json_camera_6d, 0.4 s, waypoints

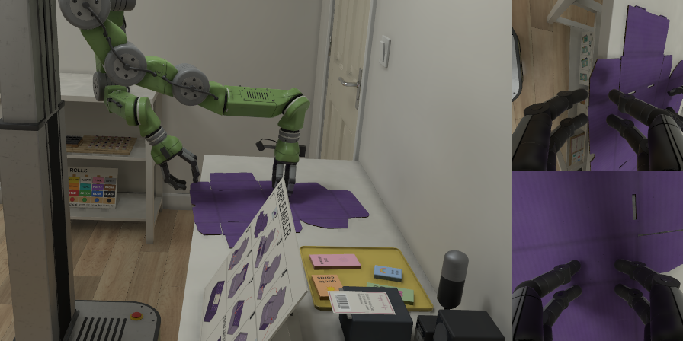R 75 52 1777, -11 93 34, -6 -35 94, 41, tips 18 -28 147, 18 29 147, -18 30 147, -18 -30 146. L -200 28 1799, 52 77 36, 84 -53 -8, 25, tips 18 21 147, 18 -20 147, -18 -20 147, -18 20 147. Base. Camera 689, 5 -94 -34
{"right": {"position": [0.075, 0.052, 1.777], "rotation": [-0.992, -0.085, -0.095, -0.060, -0.346, 0.936], "gripper": 0.041, "thumb": [0.018, -0.028, 0.147], "index": [0.018, 0.029, 0.147], "middle": [-0.018, 0.030, 0.147], "ring": [-0.018, -0.030, 0.146]}, "left": {"position": [-0.200, 0.028, 1.799], "rotation": [-0.128, -0.348, 0.929, 0.845, -0.529, -0.081], "gripper": 0.025, "thumb": [0.018, 0.021, 0.147], "index": [0.018, -0.020, 0.147], "middle": [-0.018, -0.020, 0.147], "ring": [-0.018, 0.020, 0.147]}, "base": [0.000, 0.000, 0.000]}

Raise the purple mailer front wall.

{"right": {"position": [0.078, 0.081, 1.714], "rotation": [-0.981, -0.057, -0.183, -0.152, -0.347, 0.925], "gripper": 0.023, "thumb": [0.018, -0.016, 0.144], "index": [0.018, 0.014, 0.143], "middle": [-0.018, 0.015, 0.143], "ring": [-0.018, -0.014, 0.143]}, "left": {"position": [-0.196, 0.066, 1.759], "rotation": [-0.160, -0.349, 0.923, 0.797, -0.597, -0.087], "gripper": 0.026, "thumb": [0.018, 0.021, 0.147], "index": [0.018, -0.021, 0.147], "middle": [-0.018, -0.021, 0.147], "ring": [-0.018, 0.020, 0.147]}, "base": [0.000, 0.000, 0.000]}
